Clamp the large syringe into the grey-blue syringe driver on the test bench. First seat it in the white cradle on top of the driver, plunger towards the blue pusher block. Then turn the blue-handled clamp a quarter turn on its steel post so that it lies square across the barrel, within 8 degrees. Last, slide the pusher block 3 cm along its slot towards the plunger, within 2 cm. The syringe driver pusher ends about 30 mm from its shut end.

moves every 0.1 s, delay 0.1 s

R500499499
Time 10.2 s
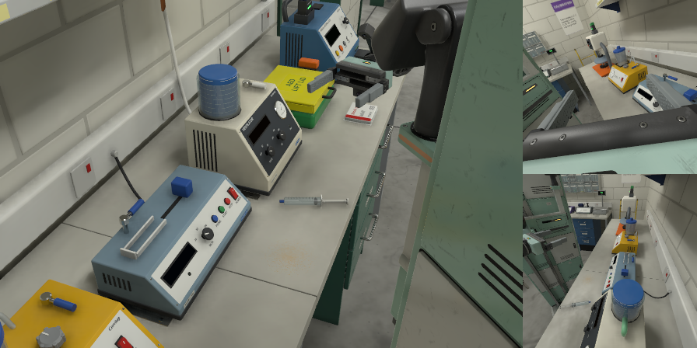C535 R538620484431508428429508570110e605543489

R500502499
R500509499e500509500
R500517498e500518500
R500524498e500524501
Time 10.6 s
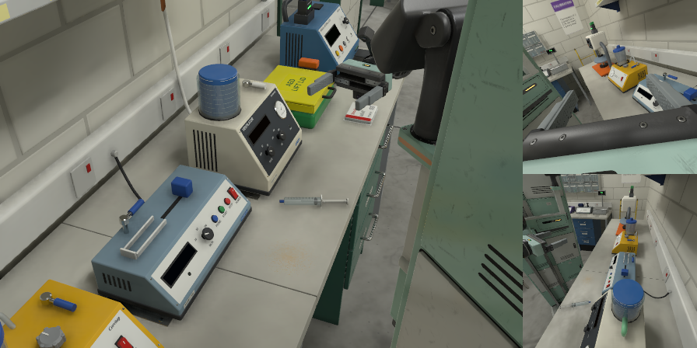C535 R538622484431508428429508570110e605544489

R500526499e499525503
R500524499e499524502
R500522498e500522500
R500520498e500521499
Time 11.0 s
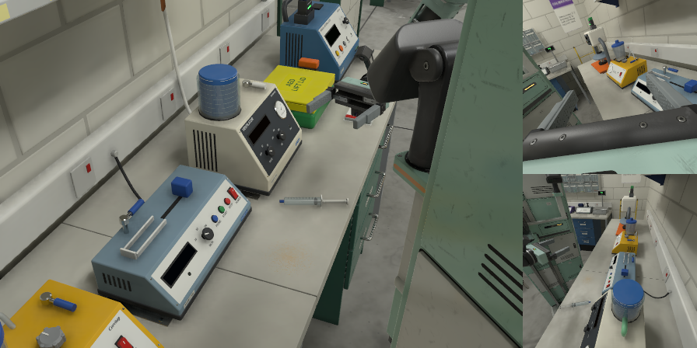C535 R538633484431508428429508570110e605554490

R500517499e501519497
R499509499e501513496
hold
hold
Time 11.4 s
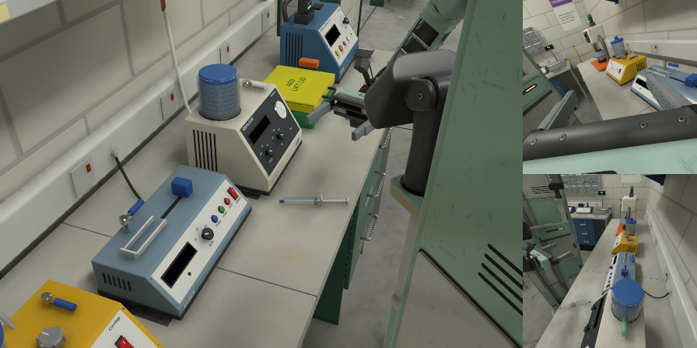C535 R538638484431508428429508570110e605562489

hold
hold
hold
R500502501501501499491
R500506504502503498500
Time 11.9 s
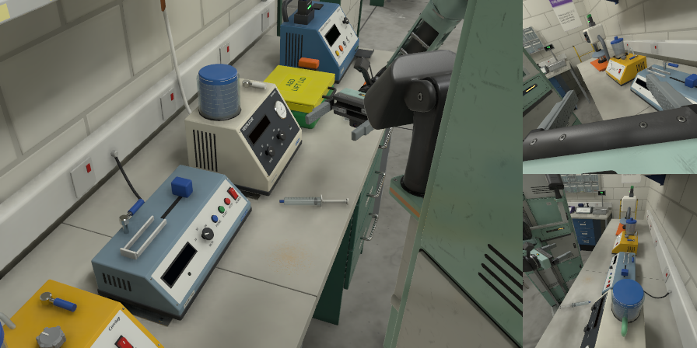C535 R538638484431508428429508570110e605562489

R500512508505507497500
R500518512506510495500
R501522516507512493491
R501525519508513492500
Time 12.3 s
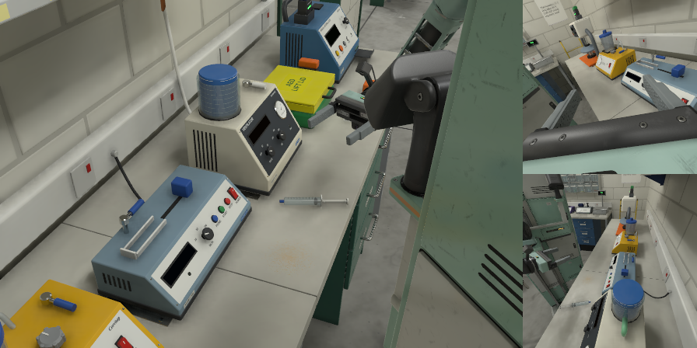C535 R538644489424516437437507577092e606561488

R501526521508514491491
R501526521508515491500
R501526520507515491495
R501526520507515490500
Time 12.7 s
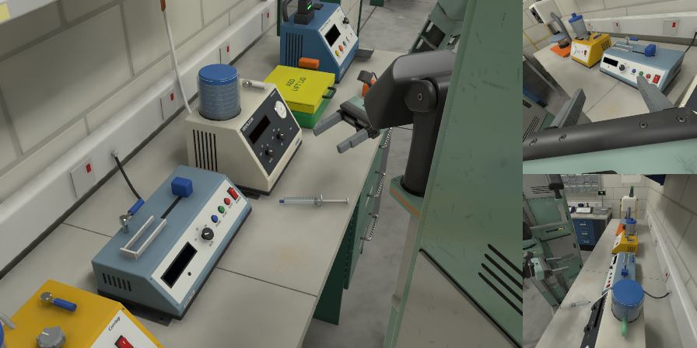C535 R538655497416532455454505589078e606561488

R502527520506515489500
R502527521506515489500
R503531521505515489500
R503536521504514489500
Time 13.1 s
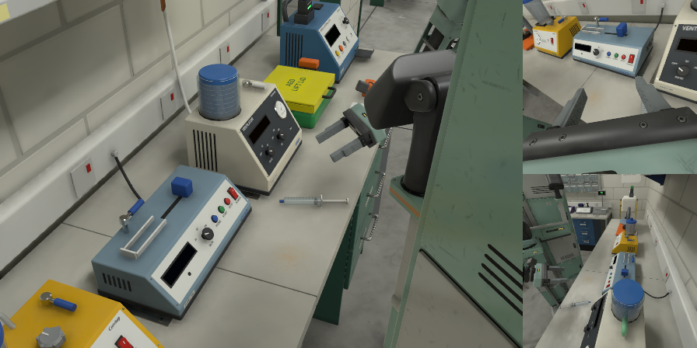C535 R539666506415547476474503597078e606561488

R503543521504514490500
R503549521503513490500
R504549518502512491500
R503543514502509493500e487526519
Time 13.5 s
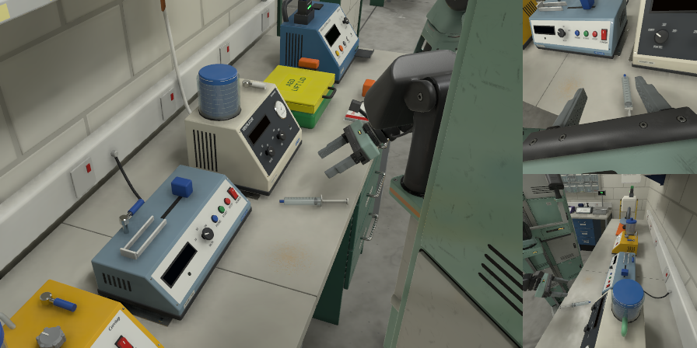C535 R540684515420559494493501600078e603567494

R502531509501506495500
R501519505501503497500
R501508502
hold
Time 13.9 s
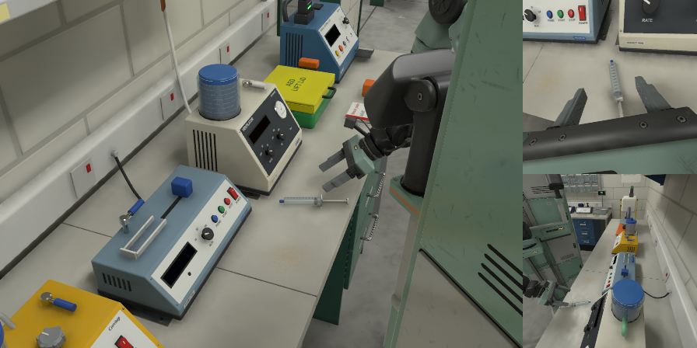C535 R541696519423564500500500600078e599576500

hold
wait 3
R499498498
hold
hold
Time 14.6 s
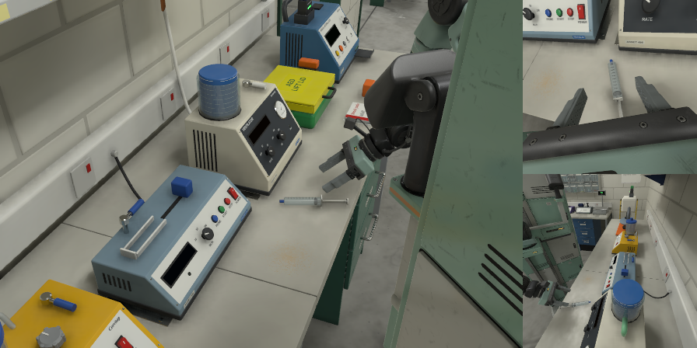C535 R541696519423564500500500600078e599576500

hold
R496504499500501500491
R492510500
R486520501
R482526503
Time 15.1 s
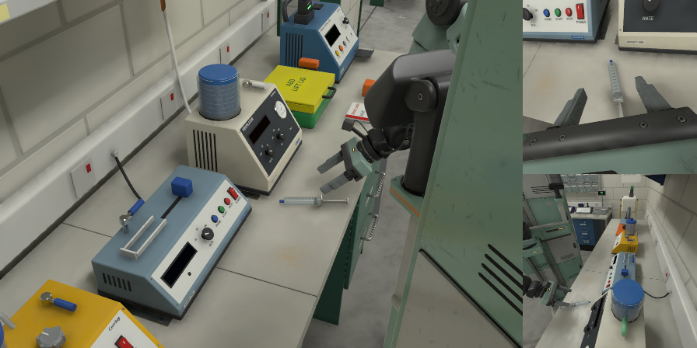C535 R540698519423564501501500600078e598578501

R480529503500500500491
R482528502
R488523501500500500491
R493515500
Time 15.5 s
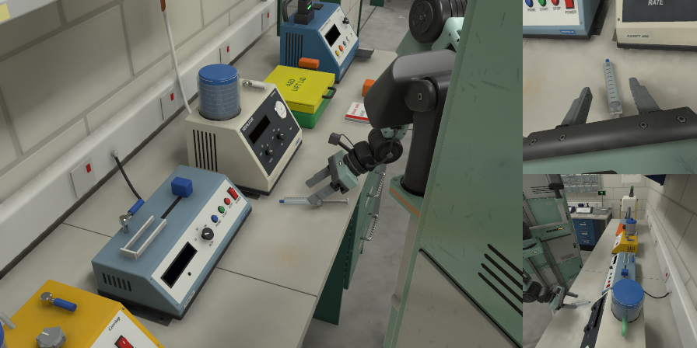C535 R532710521423564501501500600060e592589506

R497507499500500500491
hold
hold
R500499499501501500491
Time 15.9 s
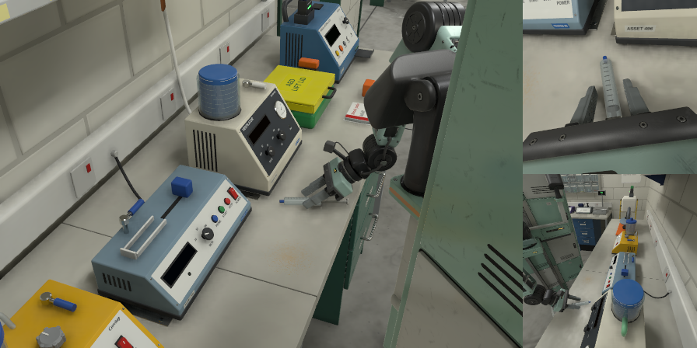C535 R530714521423564500501501600042e591593508

hold
R500499499500500500491
hold
R500499499500500500492
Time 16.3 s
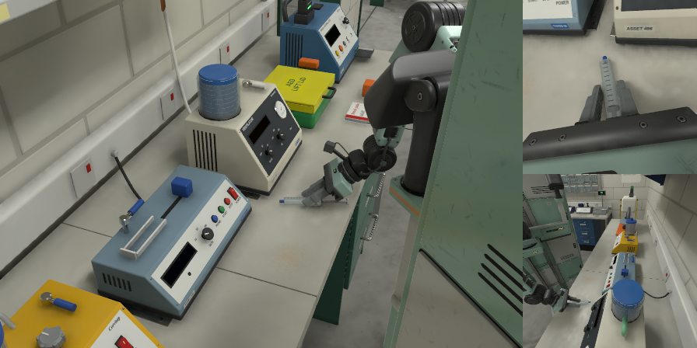C535 R530714521423564501502500600024e591593508

hold
R500499498500500500492
hold
R500499499500500500492
hold
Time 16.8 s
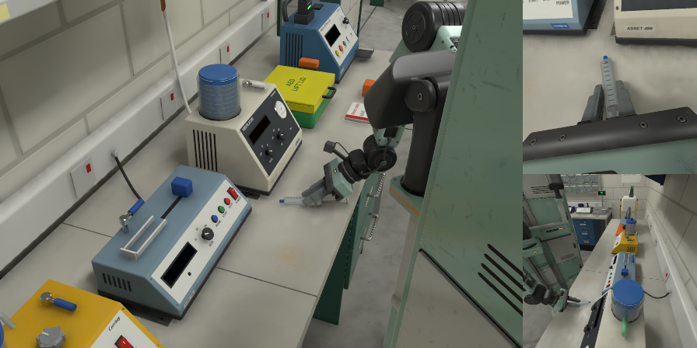C535 R530714521423564501502500600020e591593508

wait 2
R500493499
R500485498500498500500
R499471496500496500500
R496460493500494500500
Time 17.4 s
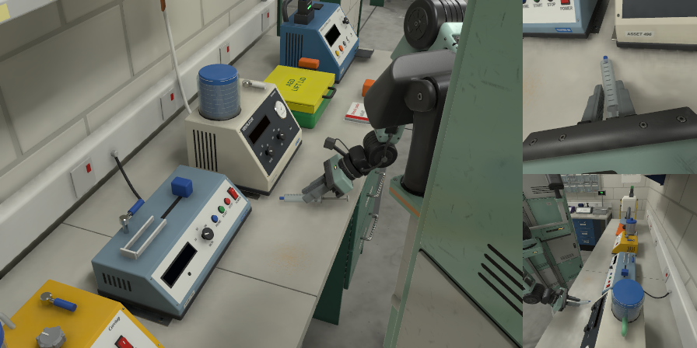C535 R530710521423564500500500600020e591591507

R490452484500490500500
R484451476500487500500
R479452470500484501500e492465471
R476454469500483501500
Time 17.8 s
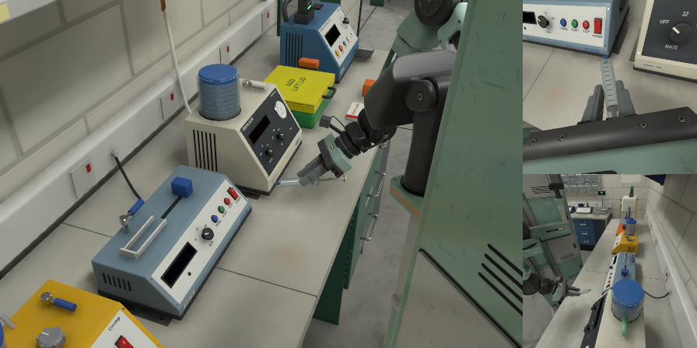C535 R526692514424564489485500599020e592577499

R471458468500482500500
R466464468500481500500
R459473468500481500500
R454483470500481500500
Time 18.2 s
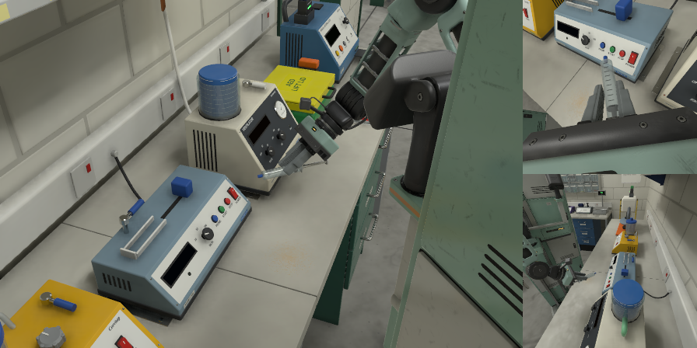C535 R513676501429564470461500592020e587566488

R450490471500482500500
R449495473500482501500
R448497474500483501500
R448497475500483500500
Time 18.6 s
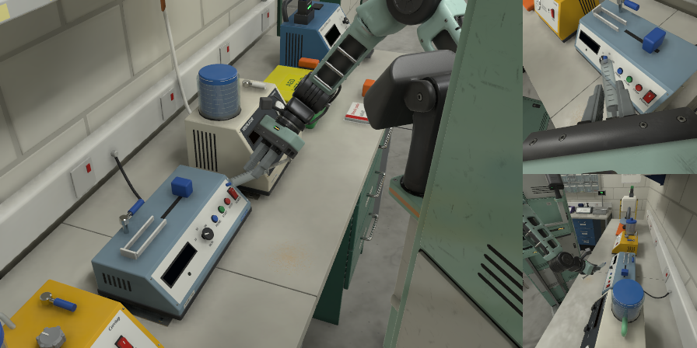C535 R493673491439564452438500579020e575570484

R449497475500483500500
R450497474500483501500e460530489
R449498474500483501500
R449499474501484500500
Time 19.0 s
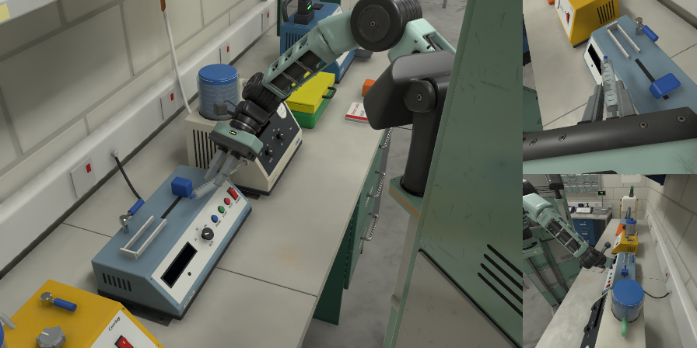C535 R472672481453564439421500561020e559580481

R450501474501486500500
R451502473500488501500
R455504474500490501500
R460505476500492501500
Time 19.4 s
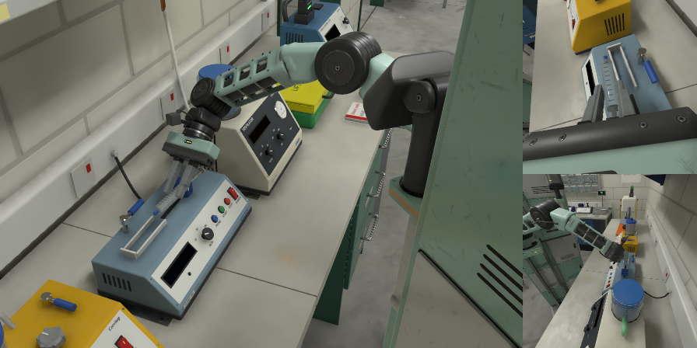C535 R452673471466564431410500545020e543598475

R471504482500494501500
R482502489
R491499495500499501500
hold
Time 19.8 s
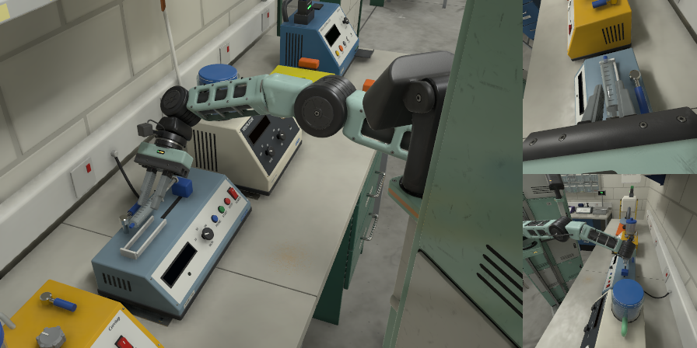C535 R441675464471564429407500538020e534618470

hold
hold
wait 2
R502499500
hold
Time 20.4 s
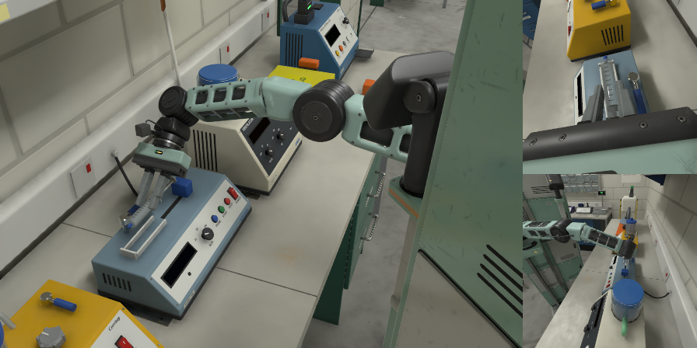C535 R441675464471564429407500538020e533620470

hold
hold
R500502498
R500507495
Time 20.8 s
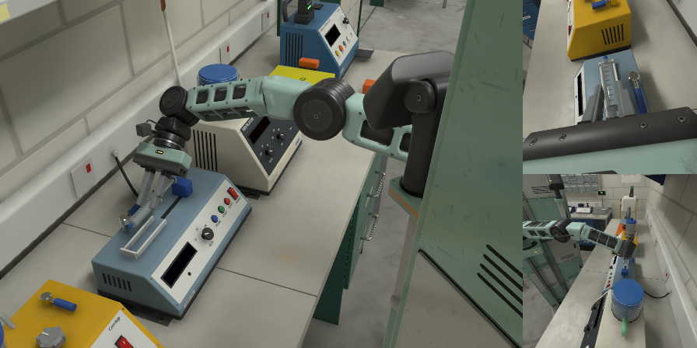C535 R441675464471564429407500538020e533619470

R500514491500499500500
R499519489
R499520491
R500517494
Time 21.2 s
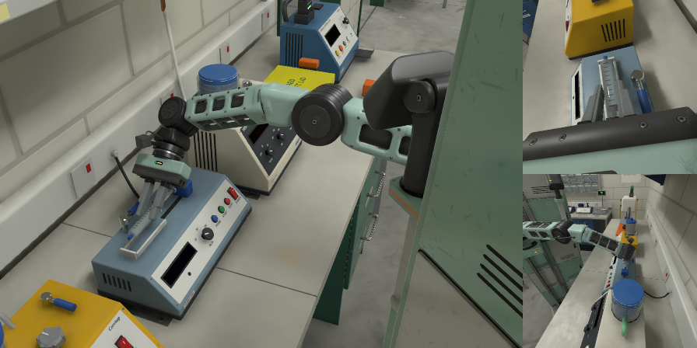C535 R441681461472564429407500537020e533622469

R501512497
R501508498500500500513
R501504499
hold
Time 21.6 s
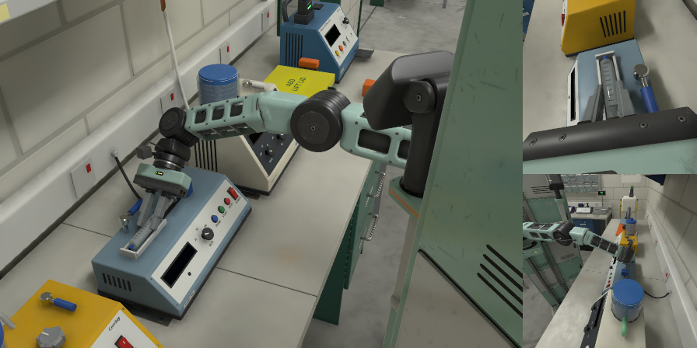C535 R441686461472564428407500537020e532625468

hold
hold
hold
R501494499
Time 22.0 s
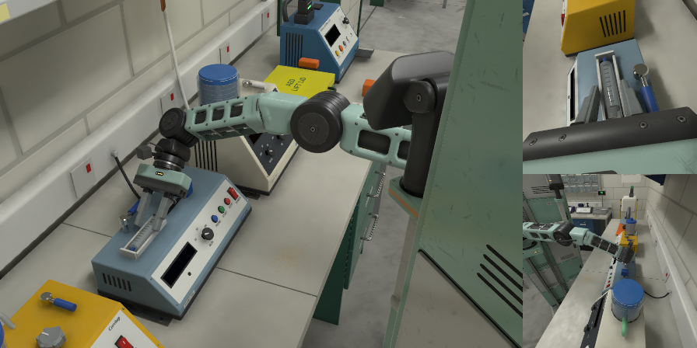C535 R440686461471564428407500537033e532625469

R501487501
R502473504
R501465507500502500511
R496469510500508500500
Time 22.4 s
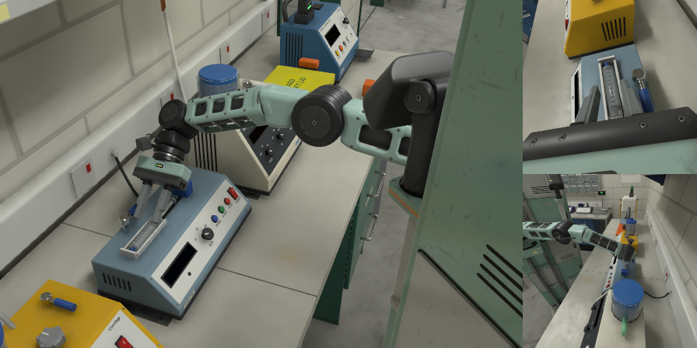C535 R441679462471564429407500537033e533622469

R490482513500515500500
R487493515501518500500
R486497515501519500500
R487501515500519500500
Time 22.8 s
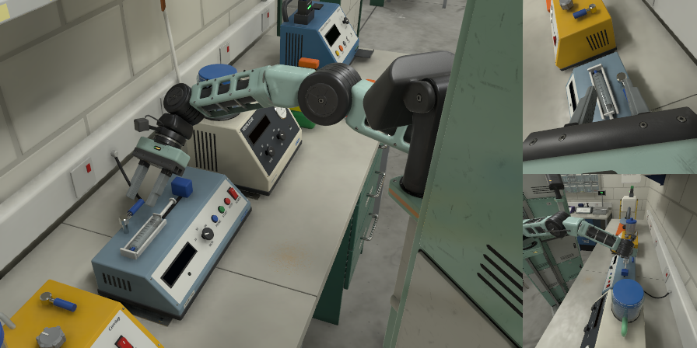C535 R437673468458564436416500555044e535612470

R487503514500518500500
R491512510500513500500
R495520505501508500500
R498522502
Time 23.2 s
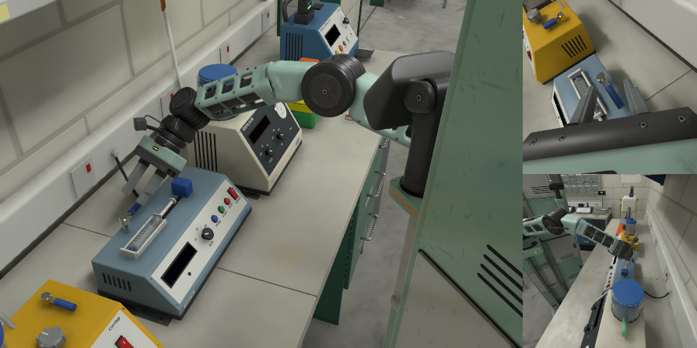C535 R432676473445564446430500571044e537607471

R499515500
R500508499
hold
hold
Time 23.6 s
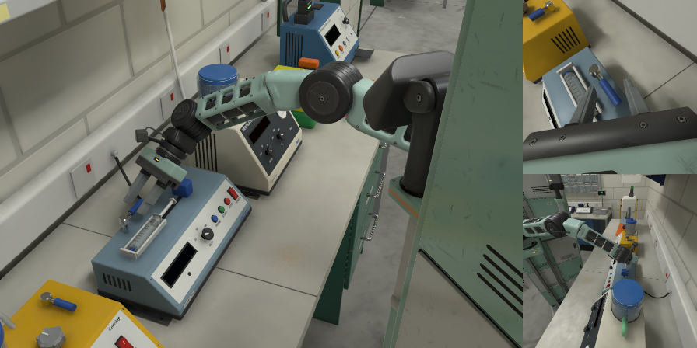C535 R432682473445565447431500573044e536611471

R501499499500501500491
hold
R501498499500500500500
R501499499500499500491
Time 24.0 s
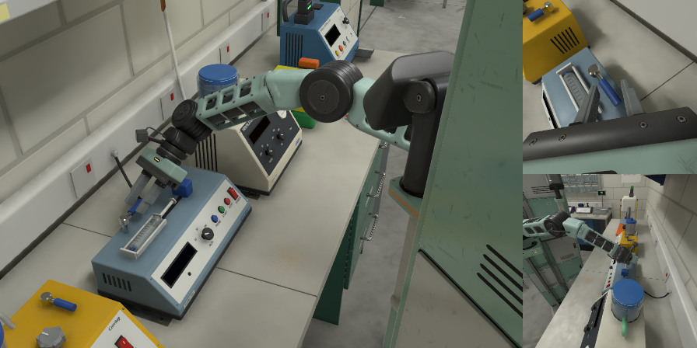C535 R432682473444564448432500573035e536611471

hold
R501499499500500500491
hold
hold
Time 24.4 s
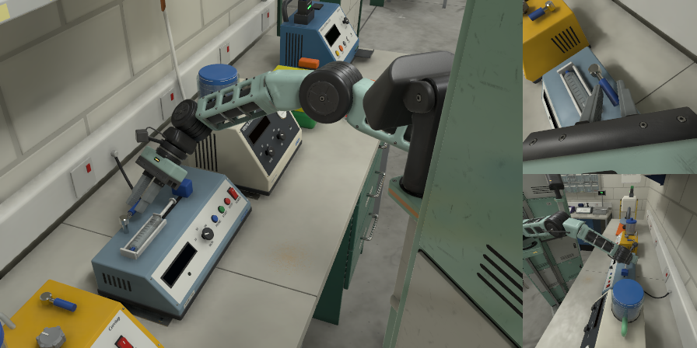C535 R432682473445564447431500572024e536611471

hold
R500499499500501500492
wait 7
R501499498500504500500
R502499497500506500500
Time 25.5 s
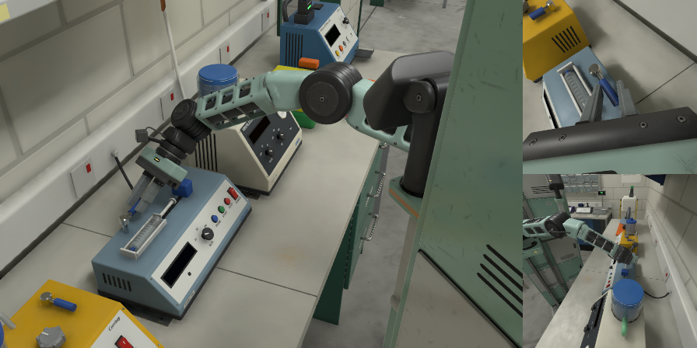C535 R432682473445565447431500572023e536612471

R506499495500511500500e506471496
R509499493500516500500
R512499490500519499500
R513499487500520498500
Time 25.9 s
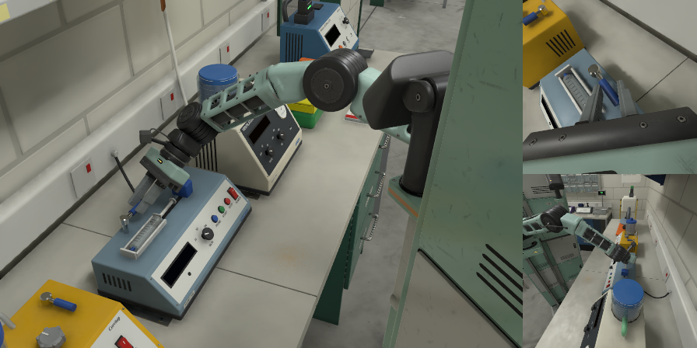C535 R433682473438564455440499580024e538602470

R513499483499520498500
R512500481499519498500
R510500480498515498492
R508502479498512498500
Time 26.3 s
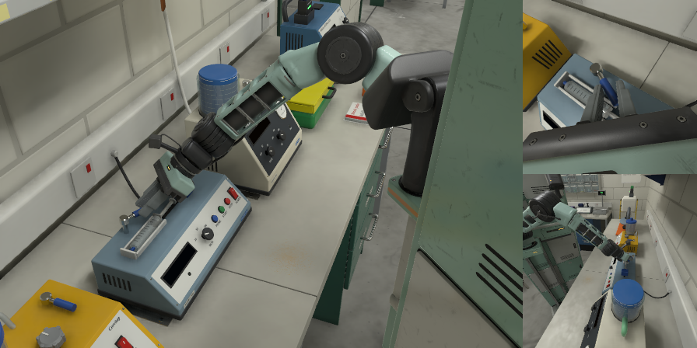C535 R436682471428565475466498594021e543590470

R505504479498510499492e515512531
R506506475498508498500e520531549
R504504474497508498500e522548554
R502502476497510499500e512545536
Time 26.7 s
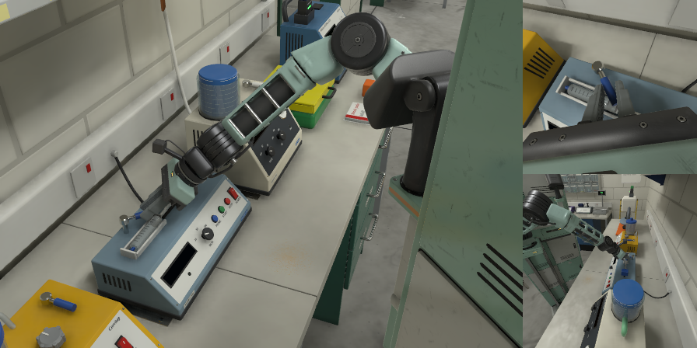C535 R438682468426567489483497598018e550593482

R499501476496511500492e501531515
R496501474497514500500e490521499
R493501472497516500493e484515490
R490501471497515500500
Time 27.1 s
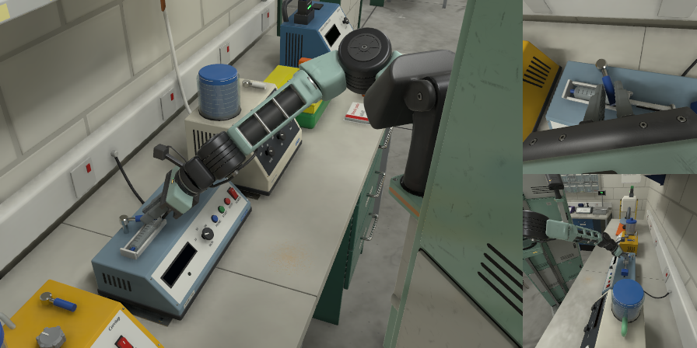C535 R439682465427568504502497600016e554605491

R489501473497513501492
R488501477497508501500
R489501480497504502500
hold
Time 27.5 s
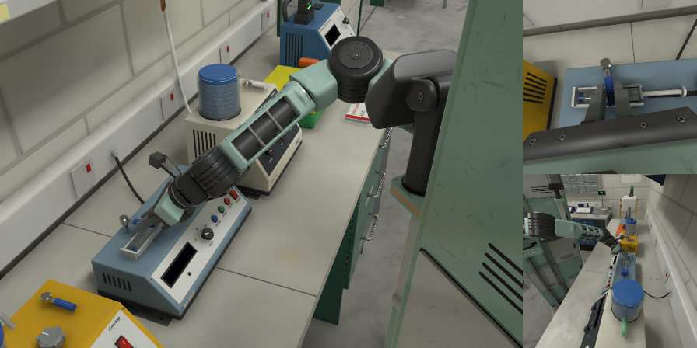C535 R439682461430569520525497597014e548607486

hold
hold
hold
hold
R488501481
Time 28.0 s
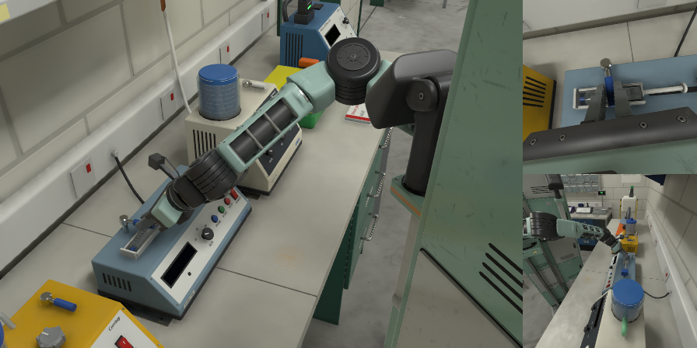C535 R439682460431569522528497596014e547607485

R486501479
hold
R486501480
hold
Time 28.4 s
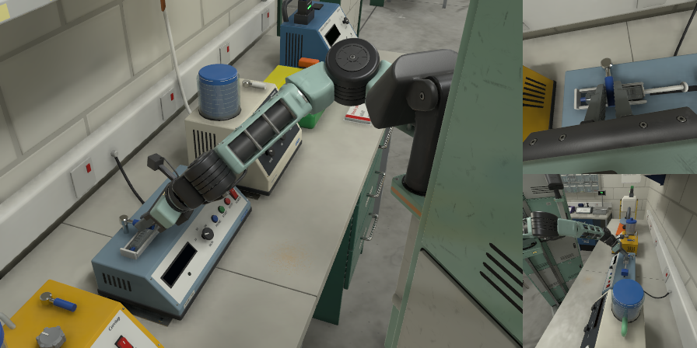C535 R438682460432569523529497596014e546607484

hold
R489501485497494503520
R492501490
R495501494
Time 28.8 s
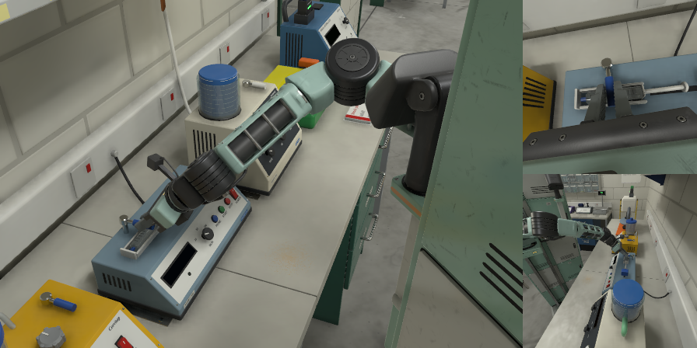C535 R438682460432569523529497596014e546607484

R497501498
R502501505
hold
R502498500
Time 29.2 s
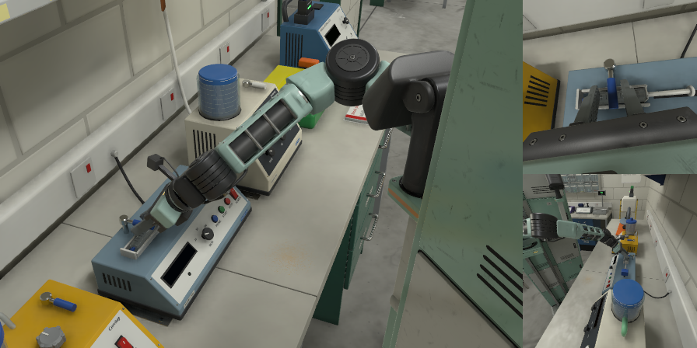C535 R437683459429568518525500597034e547608486

hold
R501499500
R500499498
hold
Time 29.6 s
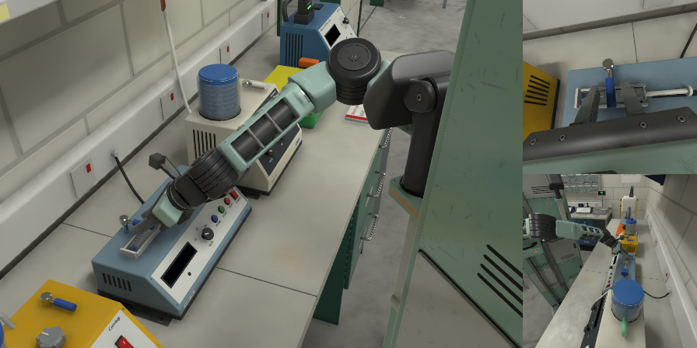C535 R438682460429568518524500597034e548608487

R501496498
R502491499
R505481500
R509470504500499500500
R514469515500499500491
